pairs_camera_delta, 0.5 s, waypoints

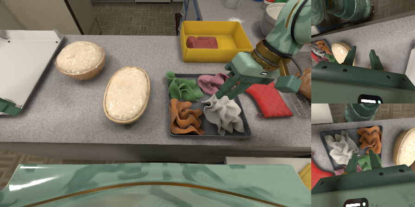R 205 -26 384, -26 56 79, -96 -4 -29, 33. L -372 11 337, 35 46 82, -83 -26 49, 40. Base. Head 0 60. Camera 501, 0 -50 -87

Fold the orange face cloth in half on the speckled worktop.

R: position x=-82 y=+23 z=+29 rotation rx=+2.1 ry=-12.1 rz=+14.5 grip=-8 | L: position x=+0 y=+0 z=+0 | base forward=+0 left=+0 turn_left=+0.0
